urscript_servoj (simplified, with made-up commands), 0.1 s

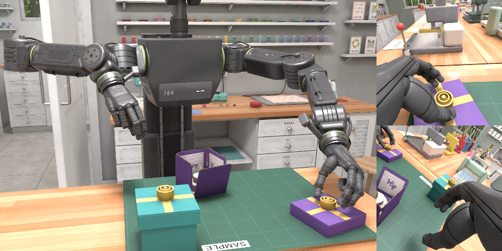R joints 115 76 -113 124 -111 49 -125, 502 -252 1053, 11 22 -97, 99 9 14, 45, tips 12 10 105, 20 68 106, 6 68 105, -8 33 56, -18 33 50. L joints 89 18 -113 49 96 -15 58, 763 78 958, 20 -59 -78, -98 -19 -11, 45, tips 13 -11 105, 20 -68 106, 5 -68 105, -8 -34 55, -18 -33 50. Torso joints 723. Base. Camera 1265 -398 1271, -91 32 -25, 34 94 0
right: servoj([2.0157, 1.3352, -1.9715, 2.1677, -1.9328, 0.8471, -2.1852])
right: rq_move(112)
right: set_thumb([0.012, 0.010, 0.105])
right: set_index([0.020, 0.068, 0.106])
right: set_middle([0.006, 0.068, 0.105])
right: set_ring([-0.008, 0.033, 0.056])
right: set_little([-0.018, 0.033, 0.050])
left: servoj([1.5484, 0.3184, -1.9795, 0.8490, 1.6823, -0.2691, 1.0108])
left: rq_move(114)
left: set_thumb([0.013, -0.011, 0.105])
left: set_index([0.020, -0.068, 0.106])
left: set_middle([0.005, -0.068, 0.105])
left: set_ring([-0.008, -0.034, 0.055])
left: set_little([-0.018, -0.033, 0.050])
set_torso([0.723])
set_base([0.000, 0.000, 0.0000])

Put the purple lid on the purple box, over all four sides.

right: servoj([2.0165, 1.3358, -1.9709, 2.1681, -1.9320, 0.8476, -2.1859])
right: rq_move(111)
left: servoj([1.5300, 0.3109, -1.9708, 0.8303, 1.6853, -0.2635, 0.9941])
left: set_thumb([0.013, -0.011, 0.104])
set_base([0.000, 0.000, 0.0002])
